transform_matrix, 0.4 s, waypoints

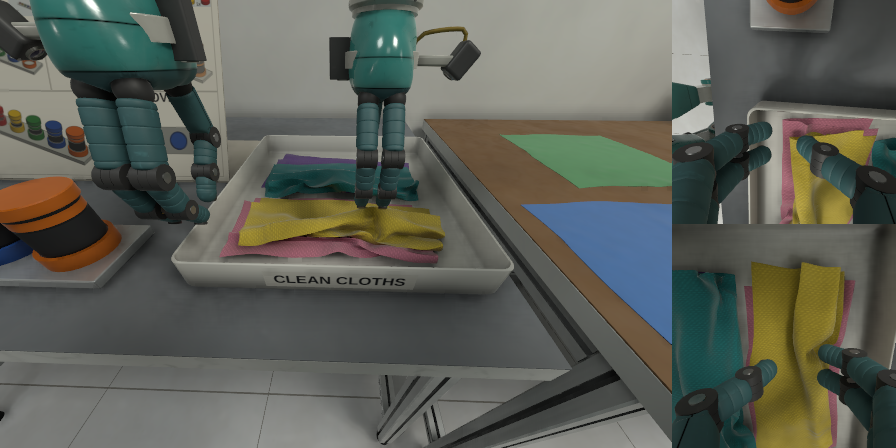R 432 -40 61, -11 0 -99, -99 2 11, 34, tips 0 -15 145, 12 37 147, -12 36 147. L 365 130 81, -8 1 -100, 100 -3 -8, 20, tips 0 19 145, 12 -18 147, -12 -18 147. Base. Head 0 40. Camera 190 0 197, 77 0 -64, 0 -100 0
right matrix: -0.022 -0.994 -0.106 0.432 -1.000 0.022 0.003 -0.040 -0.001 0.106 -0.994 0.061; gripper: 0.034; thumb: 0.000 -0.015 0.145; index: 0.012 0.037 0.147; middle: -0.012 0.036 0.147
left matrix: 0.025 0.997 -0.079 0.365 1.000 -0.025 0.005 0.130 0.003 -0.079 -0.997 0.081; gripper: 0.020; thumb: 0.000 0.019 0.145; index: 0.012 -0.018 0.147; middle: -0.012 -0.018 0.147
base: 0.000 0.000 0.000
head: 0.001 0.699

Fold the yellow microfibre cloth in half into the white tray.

right matrix: -0.021 -0.992 -0.122 0.442 -1.000 0.021 0.003 -0.048 -0.001 0.123 -0.992 0.058; gripper: 0.013; thumb: 0.000 -0.012 0.145; index: 0.012 0.016 0.147; middle: -0.012 0.017 0.147
left matrix: 0.025 0.997 -0.079 0.365 1.000 -0.025 0.005 0.130 0.003 -0.079 -0.997 0.082; thumb: 0.000 0.020 0.146
